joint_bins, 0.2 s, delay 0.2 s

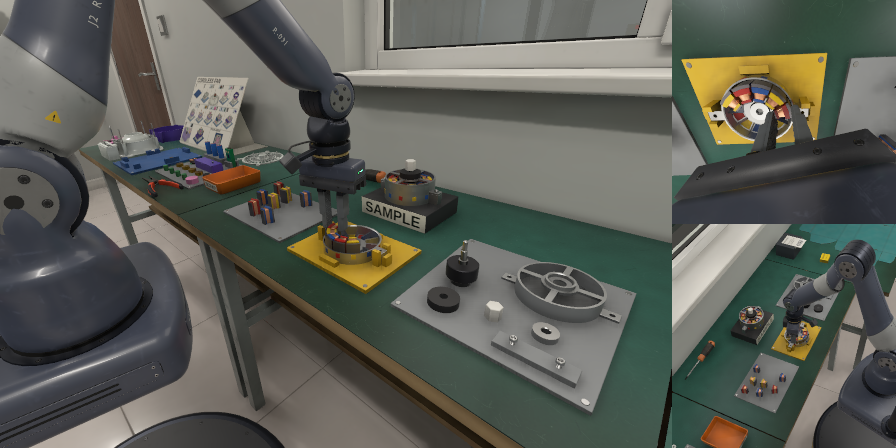R joints -6 37 101 0 42 -23, 458 40 53, 1 0 -100, -47 88 0, 23. Torso joints 428. Base. Camera 174 -464 343, 44 78 -45, 85 -52 -6

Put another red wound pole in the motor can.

128 128 128 128 128 128 87 128 128 128 128
